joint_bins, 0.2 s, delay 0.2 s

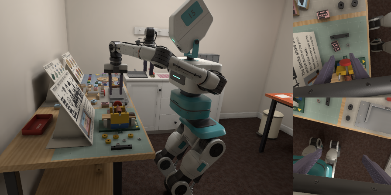R joints 138 57 -90 125 -44 106 -105, 261 -217 1082, 0 0 -100, 0 -100 0, 128. L joints 114 -4 -102 55 117 -93 -37, 510 -44 993, 0 0 -100, -100 8 0, 46. Torso joints 282. Base. Camera 676 1054 1327, -30 -90 -31, -95 29 5

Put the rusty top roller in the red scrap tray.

127 128 128 129 127 127 128 255 133 156 121 151 129 131 121 92 129 128 128 128
